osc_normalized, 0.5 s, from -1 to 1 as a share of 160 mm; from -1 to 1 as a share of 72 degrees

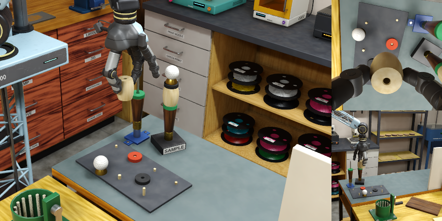R 655 28 1151, 1 0 -100, -6 100 0, 41, tips 0 -34 175, 30 97 175, 0 30 177, -30 101 174. Base. Camera 1508 -875 1760, -54 69 -49, 77 63 4

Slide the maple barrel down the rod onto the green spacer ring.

[-0.286, 0.546, 0.191, 0.000, 0.000, 0.000, 0.65, 0.000, 0.000, 0.000, 0.000, -0.011, 0.008, 0.000, 0.000, 0.000, 0.000, -0.036, 0.013, 0.000, 0.000, 0.000]
